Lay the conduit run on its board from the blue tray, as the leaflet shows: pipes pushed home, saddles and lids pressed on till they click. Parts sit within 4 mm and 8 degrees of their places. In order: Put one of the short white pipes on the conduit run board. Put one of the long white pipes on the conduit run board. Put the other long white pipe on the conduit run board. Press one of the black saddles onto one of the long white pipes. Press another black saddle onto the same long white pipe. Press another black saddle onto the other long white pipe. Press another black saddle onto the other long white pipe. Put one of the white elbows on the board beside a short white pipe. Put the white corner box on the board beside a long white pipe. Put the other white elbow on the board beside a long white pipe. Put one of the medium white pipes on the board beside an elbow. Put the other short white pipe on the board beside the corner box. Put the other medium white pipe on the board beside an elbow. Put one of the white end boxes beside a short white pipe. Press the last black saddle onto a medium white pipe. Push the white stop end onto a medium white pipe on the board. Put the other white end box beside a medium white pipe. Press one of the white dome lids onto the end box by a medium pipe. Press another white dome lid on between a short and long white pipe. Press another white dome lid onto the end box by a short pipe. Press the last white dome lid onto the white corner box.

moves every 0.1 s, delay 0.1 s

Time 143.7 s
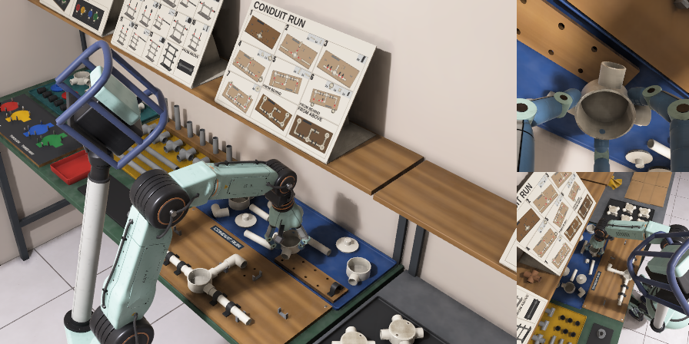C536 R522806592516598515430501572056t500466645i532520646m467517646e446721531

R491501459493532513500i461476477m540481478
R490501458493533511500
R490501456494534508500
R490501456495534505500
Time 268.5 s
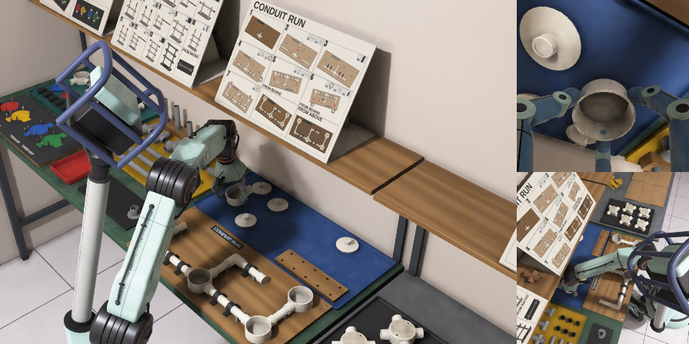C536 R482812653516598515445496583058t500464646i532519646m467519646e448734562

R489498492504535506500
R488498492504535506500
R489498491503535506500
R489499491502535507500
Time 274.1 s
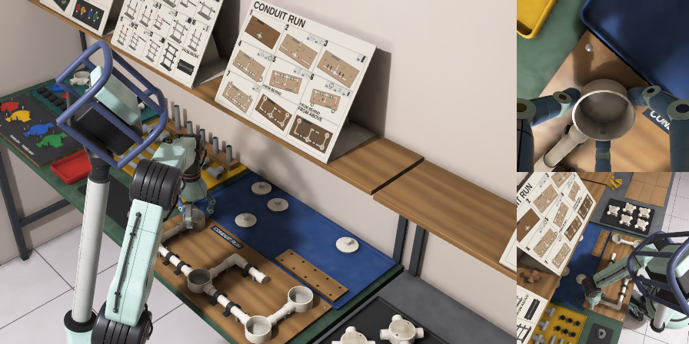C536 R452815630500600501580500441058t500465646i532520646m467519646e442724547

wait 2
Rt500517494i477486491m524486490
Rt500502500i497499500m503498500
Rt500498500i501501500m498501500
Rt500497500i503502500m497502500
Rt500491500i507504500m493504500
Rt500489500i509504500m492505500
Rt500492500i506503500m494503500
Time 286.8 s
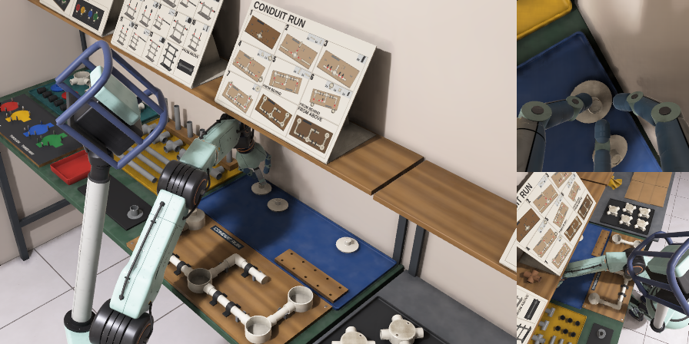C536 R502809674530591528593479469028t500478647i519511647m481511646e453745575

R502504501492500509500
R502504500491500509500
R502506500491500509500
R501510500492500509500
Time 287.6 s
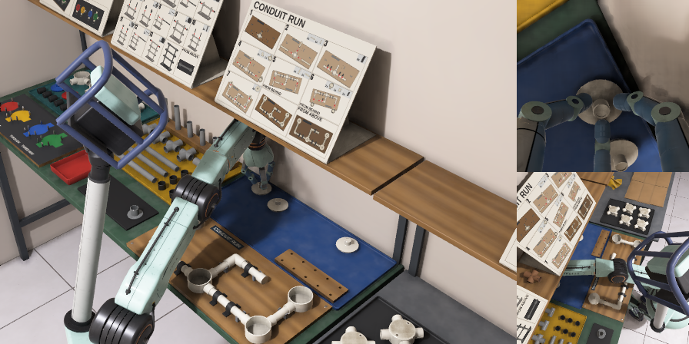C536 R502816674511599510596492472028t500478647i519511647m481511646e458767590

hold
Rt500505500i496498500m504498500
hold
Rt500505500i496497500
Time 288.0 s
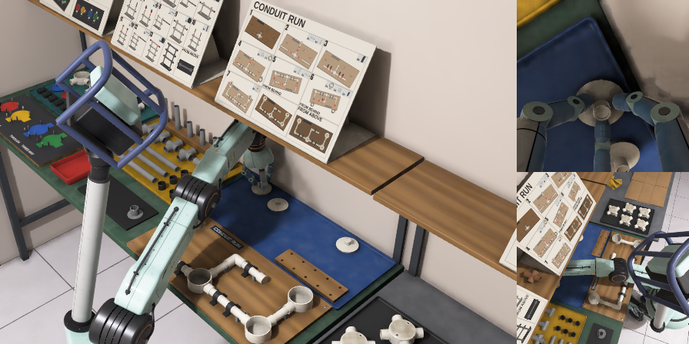C536 R502816674511599510596492472024t500480647i517510647m482510646e458766590

R500501500t500505500i496497500m504498500
Rt500505500i496497500m504498500
Rt500500499i498499500m499500500
Rt500512494i485491491m514492492
Rt500524485i472484478m528484479
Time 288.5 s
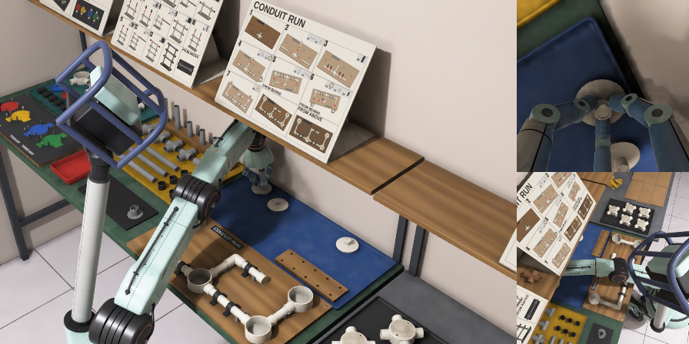C536 R502816674511599510596492472017t500484648i514508647m485509647e458766590

Rt500531479i464479467m536479468
Ri465480468
hold
Rt500528481i466481470
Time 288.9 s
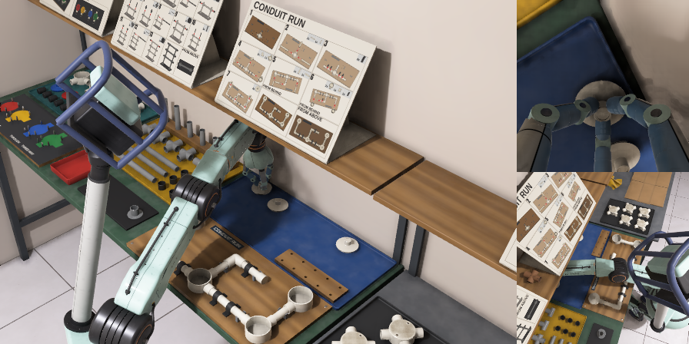C536 R502817674511599510596492472013t500487645i512506645m486508645e458766590

hold
R500499500501500499500
R500494500504500495500
R499489498508500491500
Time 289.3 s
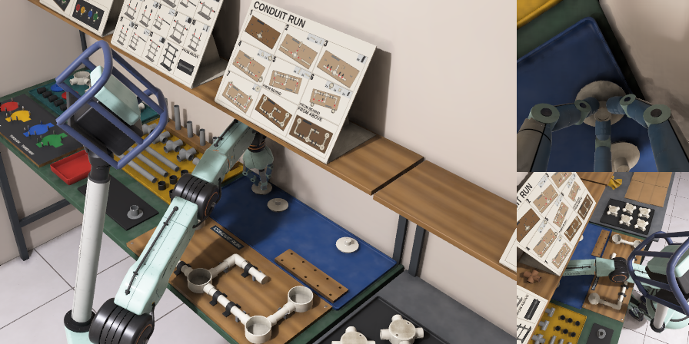C536 R503816674512599511596491472013t500487645i512506645m486509645e458765589

R495486491510501490500
R492488482509502492500
R488491470506504495500
R484495460502505499500
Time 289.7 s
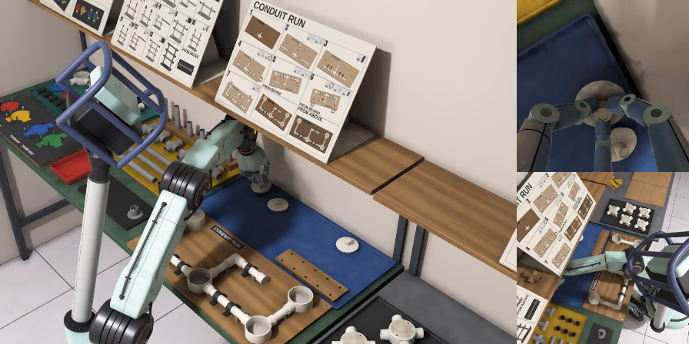C536 R501811670524594522594483469013t500487645i512506645m486509645e454746575

R481496453500506502500
R480497449499507503500
R480497449497507505500i465482470m535478468
R480497450495507507500
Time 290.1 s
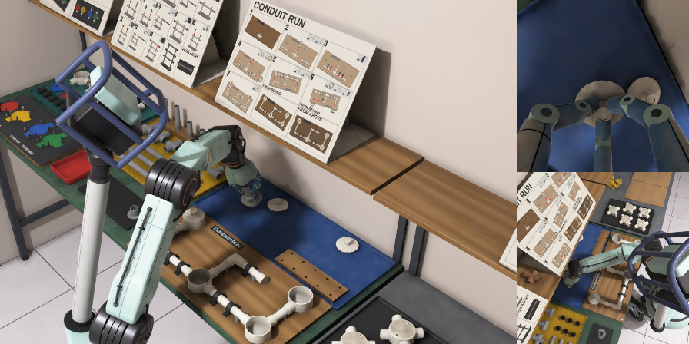C536 R493809648526594522590485459013t500487645i512506645m486509645e449731556

R480496449492508510500
R481496449491508511500
R481496448492508509500
R480496449495507506500
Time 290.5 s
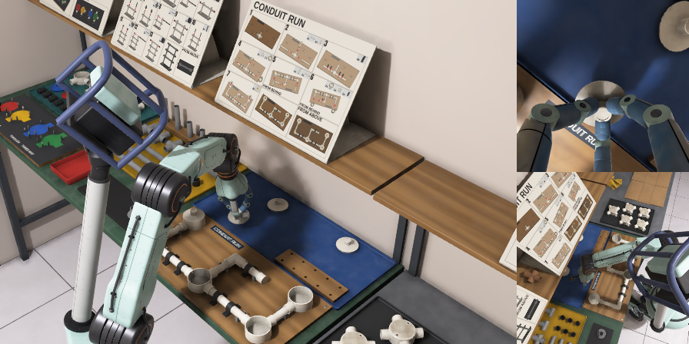C536 R484808625515598511586492450013t500487645i511507645m486508645e445723542

R479497449497507503500
R480497448498507502500
R480496449498508501500
R480496448498508501500
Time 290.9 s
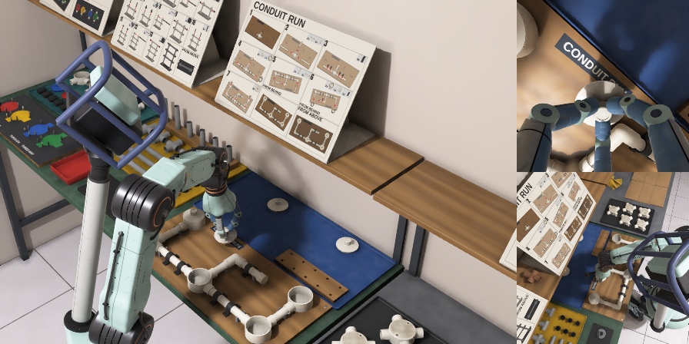C536 R475806603513599507581494441013t500487645i511507645m486508645e438718524

R480496449499507501500
R480497449499507501500
R480499451498507501500
R482501455498507501500
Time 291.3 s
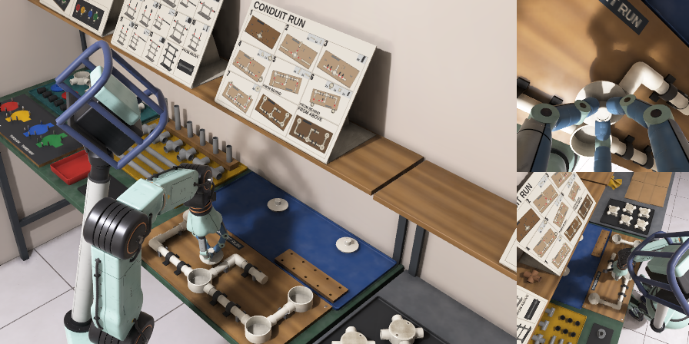C536 R467805581513599505574494433013t500487645i511507645m486508645e428718502

R487502465499505500500
R491502476499503500500
R496501489
R499500497499501501500
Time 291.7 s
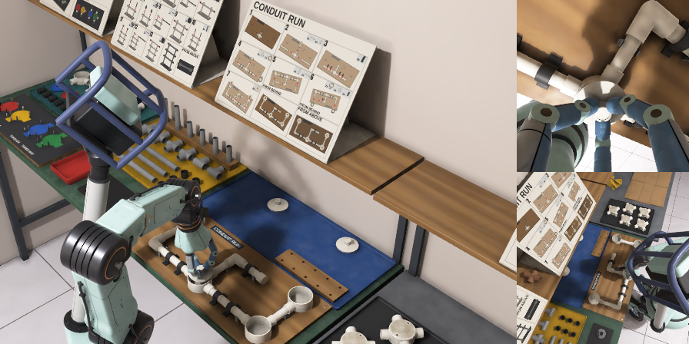C536 R462806567513599504569493428013t500487645i511507645m486508645e420720488

hold
Ri465483470m536478467
hold
R498501500
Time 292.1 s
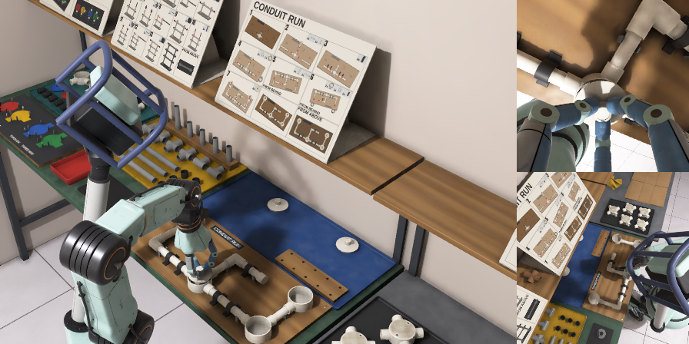C536 R462806567513599503569494428013t500487645i511507645m485508646e419721488

R497501500499500501500
R498502499
R500504500
R500505500
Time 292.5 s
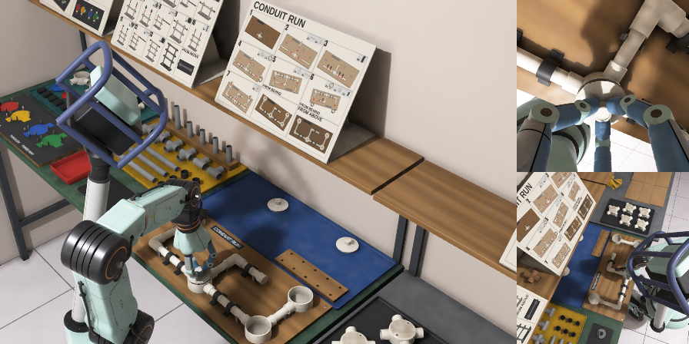C536 R461806567512599502569493428013t500487645i511507645m485508646e420720488

R500505500t499527482m536478468
R500506500
R500506500
R500507500
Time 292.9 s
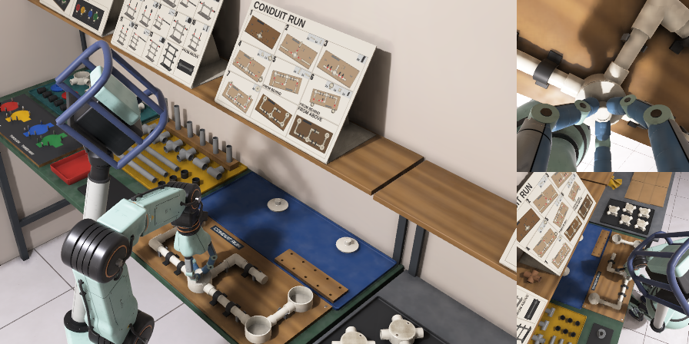C536 R461808567512599502569494428012t500487645i511507645m486508645e420720489

R500508499
R500510499t500528481i466480469m535480470
R500512499
R500500500
hold
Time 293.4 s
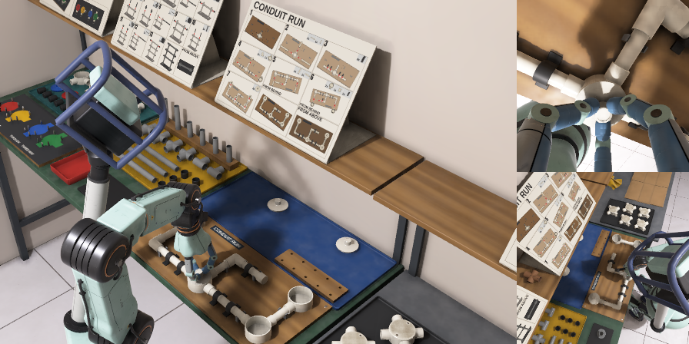C536 R461808567512599502569494428012t500487645i512507645m486509645e420720489

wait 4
Rt500521488i474485481m527484482
R500500499t500506497i492495496m509495496
Rt500499500i501500500m499500500
Rt500497500i502502500m497502500
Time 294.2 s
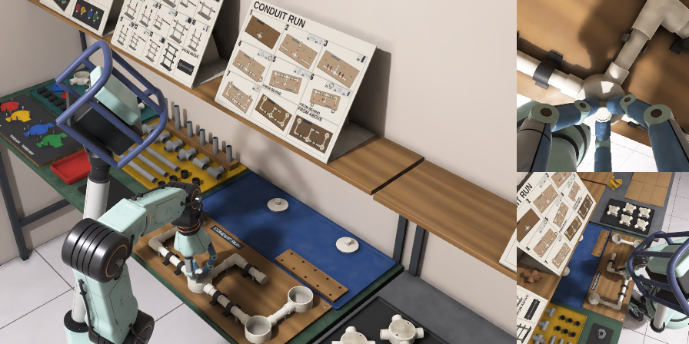C536 R461808567512599502569494428013t500486645i512507646m485508646e420720489

Rt500495500i505503500m496503500
Rt500493500i507505500m494504500
Rt500493501i507504501m496503501
R500500500i504502501m498501501
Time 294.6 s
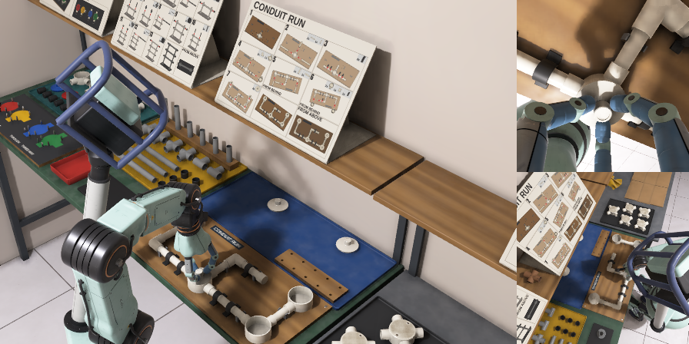C536 R461808567512599502569493428024t500481646i517510646m481511646e420720489

hold
hold
R500491500t500501500i499499500
R501483501t500505498i494496497m505497498
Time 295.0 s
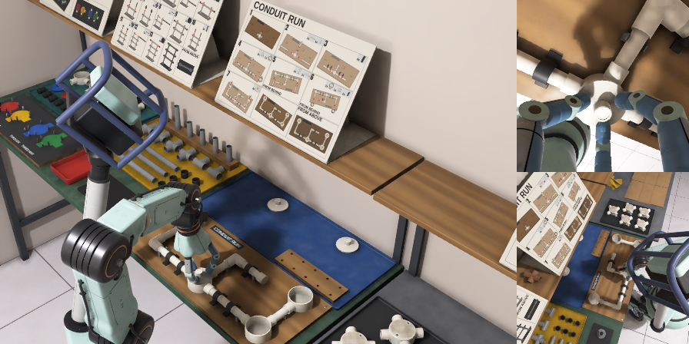C536 R461808567512599502569493428032t500476646i521512647m479512646e420720489

R504483507501498500500t500510496i487493494m512493495
R509489514501497499500t500499500i500501500m499500500
R515496524502496498500t500501500i497499499m503498499
R521501534502494497500t500495503i506504504m495503503
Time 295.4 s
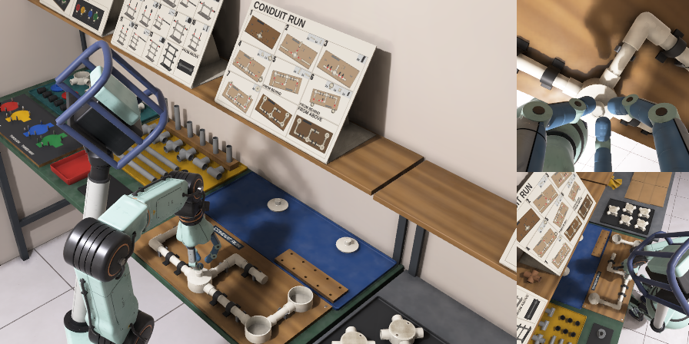C536 R464802571513599504571494430020t500481645i514508644m485509644e421720489

R526503541503492497500i504502502
R528504544503492496500t500498501
R530504546504492496500
R530504547504492496500
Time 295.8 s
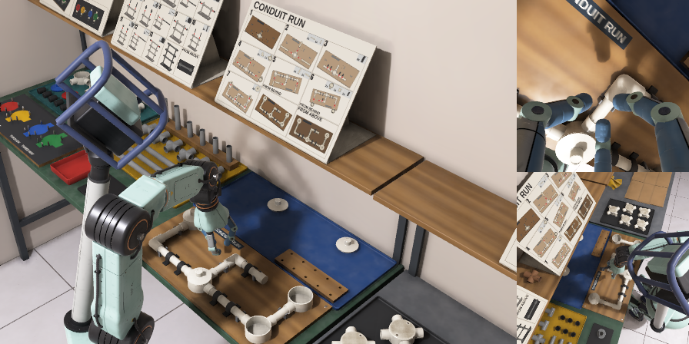C536 R475803589516598509578492438027t500478647i518511646m482511646e428717505

R529504546503492495500
R529504545503491495500
R529504546504491495500
R530504547504492495500
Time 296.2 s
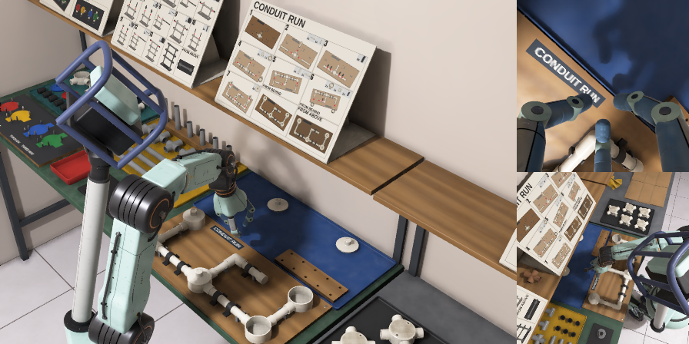C536 R488805609520597515585490448027t500478646i519511647m481511647e437718523

R529504546503492495500
R529504545503492494500
R529504546503492494500
R529504546503492495500
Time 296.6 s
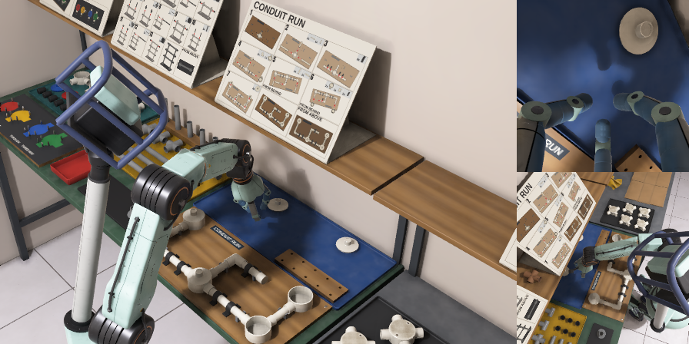C536 R500807630525595521590486458027t500478646i519511647m481511647e446723539

R528504545503492495500
R527504542503492494500
R521503532503494495500
R514501521502497497500
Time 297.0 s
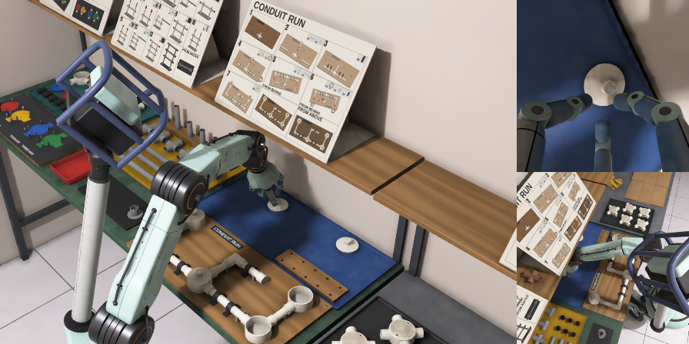C536 R512809648528592527593481468027t500478646i519511647m481511647e453731554

R507500511501498498500
hold
hold
hold
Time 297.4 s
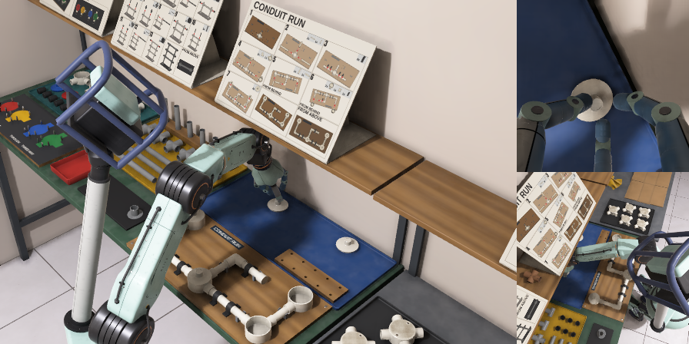C536 R514809652530591528593479470027t500478646i519511647m481511647e455735559

R501501500497500504500
R502502501493500507500
R502503502491501509500
R501503501490501510500
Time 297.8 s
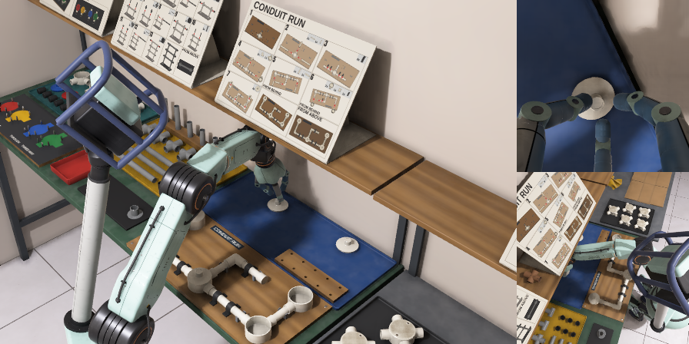C536 R515809652524595522594483471027t500478646i519511647m481511647e457737562

R502503501490500511500
R503504502490500511500
R503506502490500511500
R502508501491500510500
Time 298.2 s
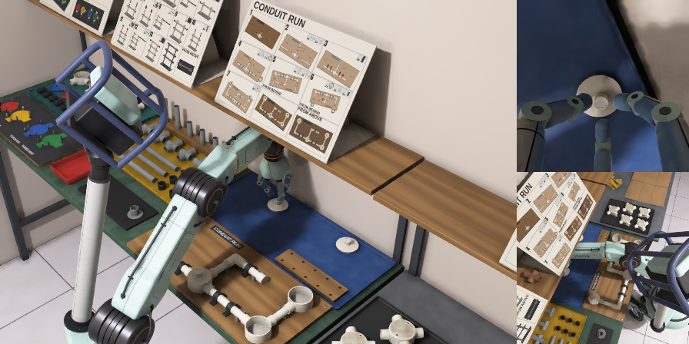C536 R515811652508599507596494472027t500478646i519511647m481511647e463749572

R501512501495500506500
R500514500498500502500
R500509499
R500504500
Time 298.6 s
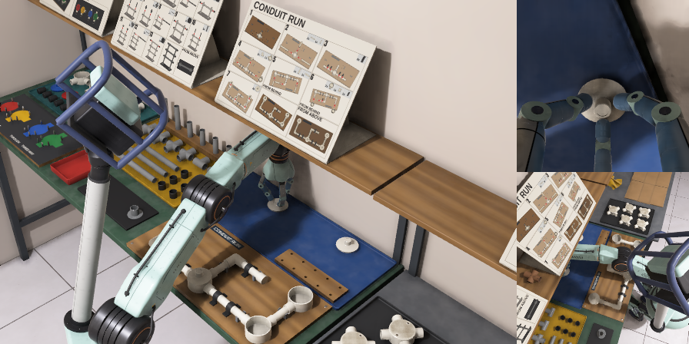C536 R515816652500600501596500472027t500478646i519511647m481511647e467760579

hold
hold
R500499500
hold
R500499500
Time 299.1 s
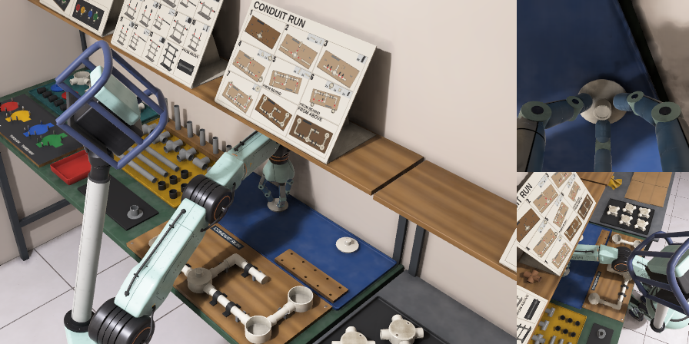C536 R515816652501600501596500472027t500478646i519511647m481511647e467760579

hold
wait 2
Rt500505500i496497500m504497500
hold
Rt500505500i496498500m504497500
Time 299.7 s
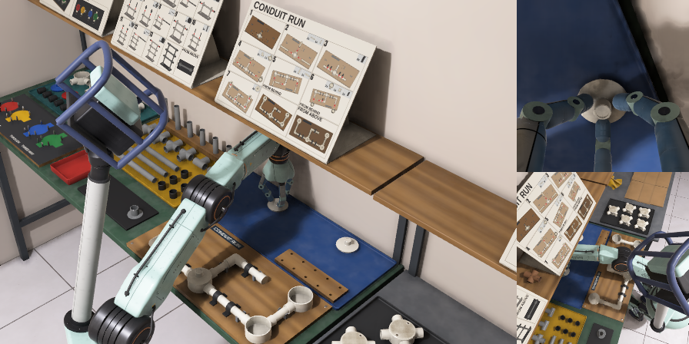C536 R515816652501600501596500472023t500481646i517510647m483510647e467760579

Rt500505500i495498500m505497500
Rt500505500i496498500m505497500
Rt500501499i499499499m502499499
Rt500512493i485491490m516491489
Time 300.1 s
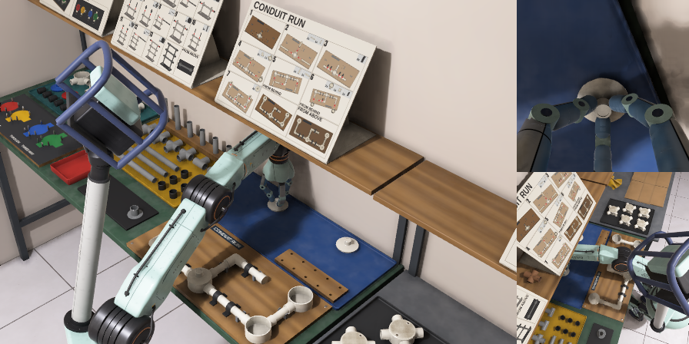C536 R515816652501600501596500472017t500484647i514508647m486508648e467760579

Rt500523485i471483478m529483477
Rt500530479i464480468m536479467
hold
Rt500529481m535479469
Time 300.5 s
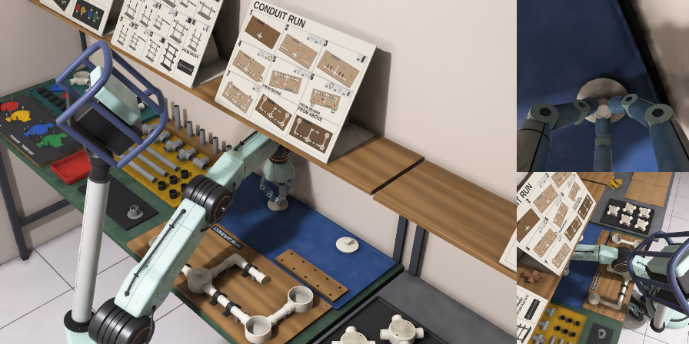C536 R515816652501600501596500472013t500486645i513508646m488508646e467760579

Ri465479469
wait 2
R500498499504500495500
R499496499509500490500
R498491498512500487500
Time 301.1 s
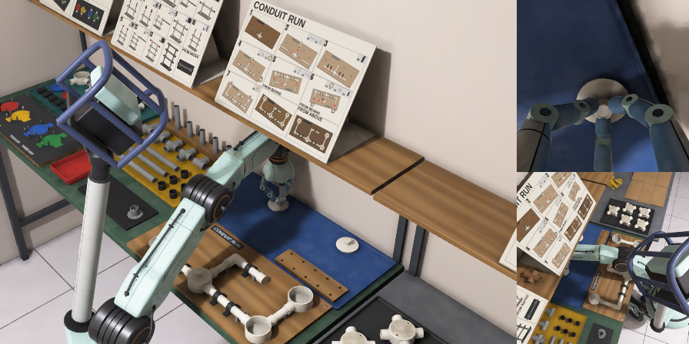C536 R515816652503600503596497472013t500486645i513508646m488508646e466756577

R498491498514500486500
R499490495513500487500
R499490491510500489500
R501493482
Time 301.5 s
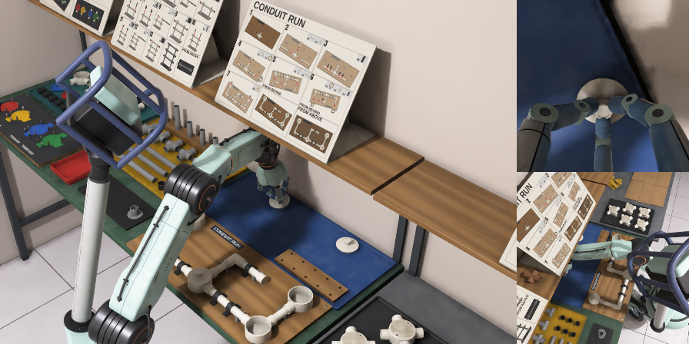C536 R515812652523595521594484471013t500486645i513508646m488508646e458739563

R503495471
R505496460499500501500
R505496452499500502500
R506496448499500502500
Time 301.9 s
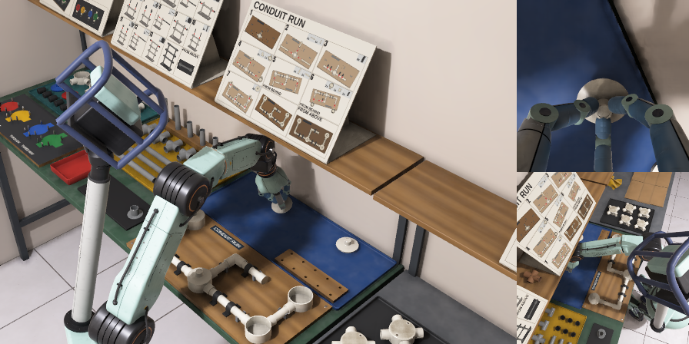C536 R517810640527593525593481470013t500486645i513508646m488508646e455731552

R506496447
R506496448497500502500
R506496449496500504500
R507496449495500506500
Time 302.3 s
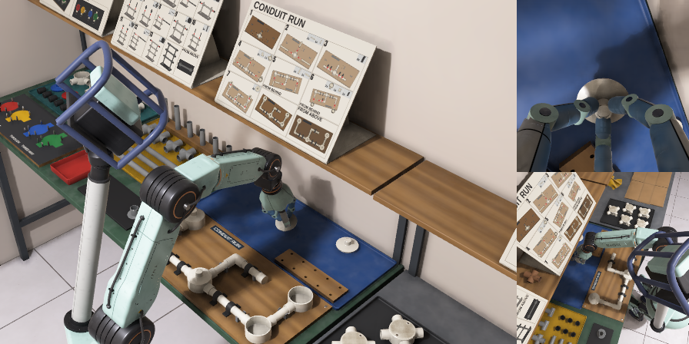C536 R519808617525594524594483470013t500486645i513508646m488508646e450724538

R507495450493500507500t500528482i465478468
R506495449492500508500
R507495449491500509500
R507496449490500510500
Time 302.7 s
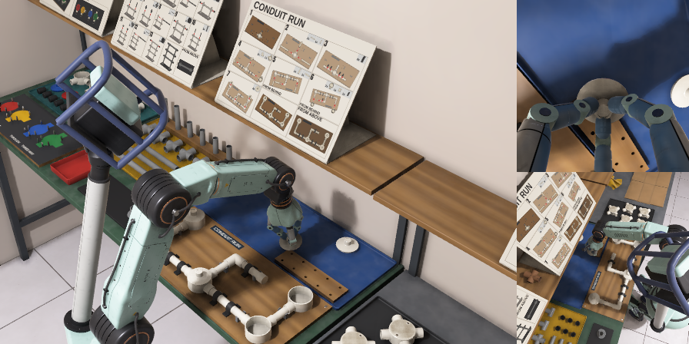C536 R522806595516597516595489472013t500486645i513508646m488508646e446722532

R507497450491501509500
R507496449492500507500
R507496450494500505500
R507499452497500503500
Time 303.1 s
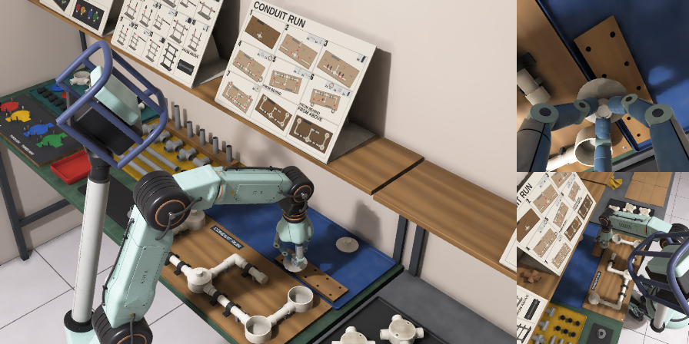C536 R525804572504600505596498472013t500486645i513508646m488507646e447722530

R506501455
R504502465
R503502477
R502502489
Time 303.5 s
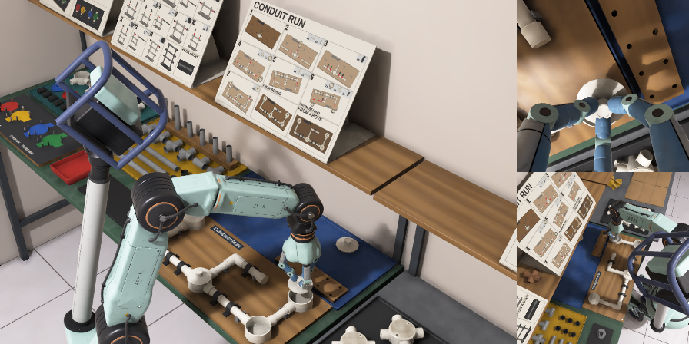C536 R527804553501600503596500473013t500486645i513508646m488507646e445721527

hold
hold
R500499501499500500500
hold
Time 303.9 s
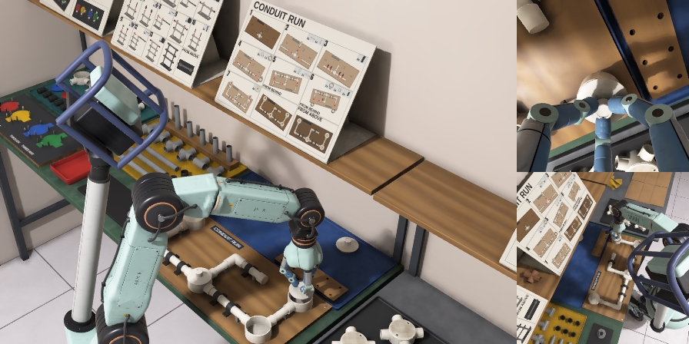C536 R528805550501600502596500473013t500486645i513508646m488507646e445721527

R500500500
hold
R499501498501500500500
R498501496
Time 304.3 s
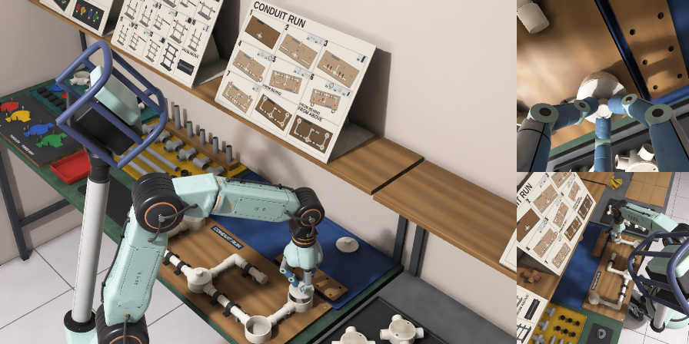C536 R528805550501600501596500473013t500486645i513508646m488507646e445721527

R499501496501501500500
R499503498
R499505499
R500505499
